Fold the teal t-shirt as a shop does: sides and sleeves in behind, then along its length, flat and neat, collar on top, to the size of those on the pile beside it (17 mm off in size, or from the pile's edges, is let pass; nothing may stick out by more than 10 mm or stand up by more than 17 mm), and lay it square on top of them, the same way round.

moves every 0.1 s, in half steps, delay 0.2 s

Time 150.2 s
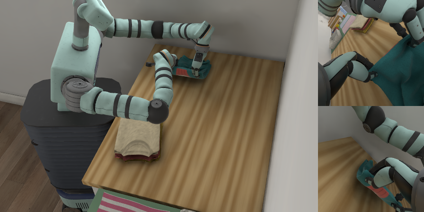C546 R497784585506599516536483592004t513534602i517551605m503551605e481748482 L525784574506599516536483592002t514468603i518453605m503453605e481761631

R498452494490498503500 L498452497490498503500
R495454494490498503500 L496452495490498503500
R494454492490498503500 L496454495490498503500
R495452491491498505500 L495454494490498503500
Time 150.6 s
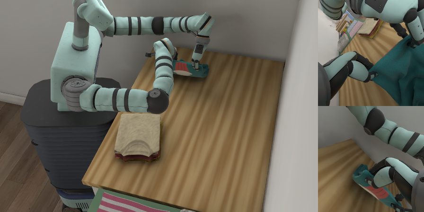C546 R497774584503600508535491593004t513534603i517550605m503551605e481737485 L525773573503600508535491593002t514468604i518453605m503453605e482755632

R494452489493496503500 L494454492491496505500
R490454488491496502500 L493454491491496505500
R489454483491496502500 L491454489490496503500
R488456482493494503500 L490456488490494503500
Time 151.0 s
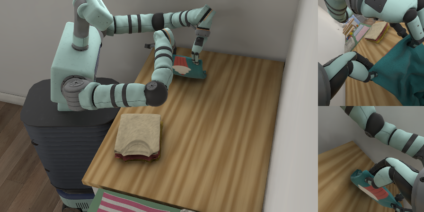C546 R496764581500600502533498594004t513534603i517550605m503551605e481728486 L524763572500600501533499594002t514468603i518453605m503453606e483751632

R488456482493494503500 L490456488490494503500
R489458480494494502500 L489458486491494502500e503494490
R488460479494494502500 L489460486491494502500
R487462477493494501500 L488462484491494502500
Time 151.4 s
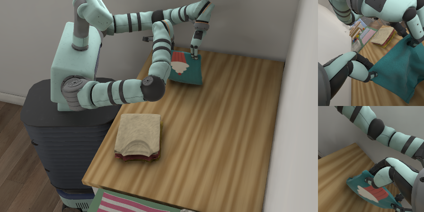C546 R493754577499600496529505596004t513534603i517550605m503550605e479721485 L523754569498600493529507596002t514467603i518453605m503452606e483747632

R485464478494494502500 L486464483491492502500
R483464475494492502500 L486466483494492502500
R485466471496492501500 L485466481494492502500
R483468470496492501500t504530483 L485468478493492501500
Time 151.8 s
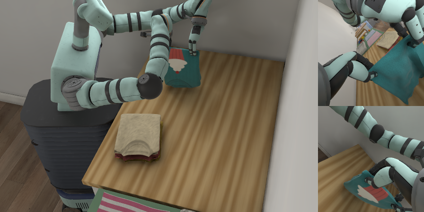C546 R491746572497600491524509597004t514533603i517550605m503550605e477716483 L520746565497599487523513596002t514467603i518453605m503452606e483745632

R482470468496492501500 L484470477493492501500
R483472470496492501500 L483472478494492502500
R483476473496492501500m501488494 L484476480496492501500
R486480476497492500500 L486480483496494501500
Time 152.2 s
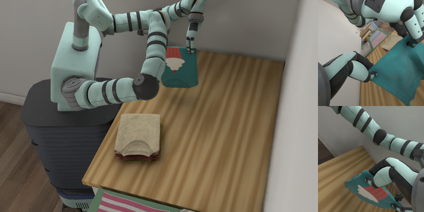C546 R488740565498599488518512598004t514533603i517550605m503550605e474712478 L517740560497598482517518597002t513467603i518453605m503452606e484743631

R488484482498494501500 L489484486497494500500
R490488485498496501500 L491488489497496500500
R494490489 L493490495
R496494495 L496494498
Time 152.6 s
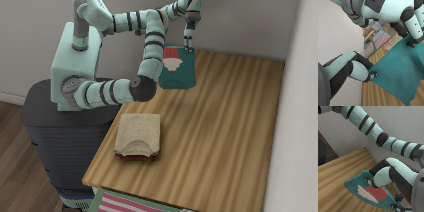C546 R485736560498599487513514598004t514533603i517550605m503550605e472710475 L515736556497598480512520597002t513467603i518453605m503452606e484742630

L497496500500498500500
hold
hold
hold
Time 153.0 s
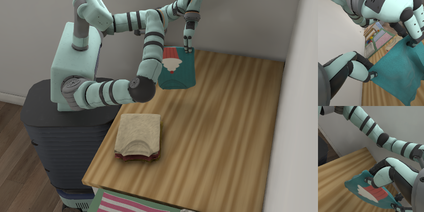C546 R485736559498599486512514598004t514533603i517550605m503550605e471710474 L515735556497598479511521597002t513467603i518453605m503452606e484742630

hold
hold
hold
hold
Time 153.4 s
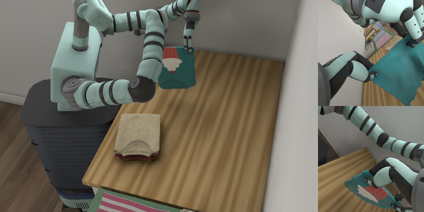C546 R485736559498599486512514598004t514533603i517550605m503550605e472710474 L515735556497598479511521597002t513467603i518453605m503452606e484742630

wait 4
R493486495497498500500 L495486497
R490474490 L491474492497498500500
R488468489497498500500 L490470490
R488470489496496501500 L490472490497498500500
R491472489 L493472491494496499500
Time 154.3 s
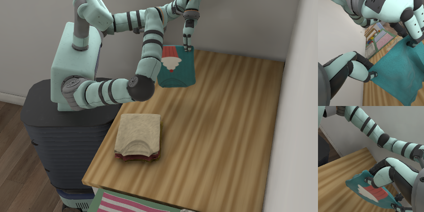C546 R484732558498599485511515598004t514533603i517550605m503550605e471708473 L514732555497598478511522597002t513467603i518453605m503452606e484740629

R493472491497498500500 L494474492
R492482493 L493482495
hold
R497496500
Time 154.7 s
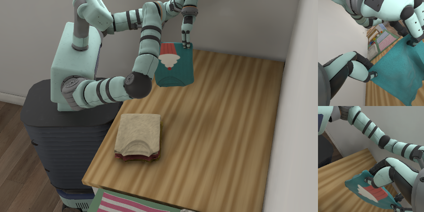C546 R482727555498598483509518598004t515533603i517550605m503550605e469705473 L513727552498597476509524597002t513467603i518453605m503452606e484737628

hold
hold
B499499500
B494492499
B487482498
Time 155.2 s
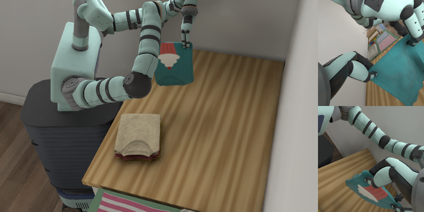C546 R482727555498598482509518598004t515533603i517550605m503550605e468704473 L512727552498597476509524597002t513467603i518453605m503452606e484737628

B480472497
B474464496
B469457496
B465452495
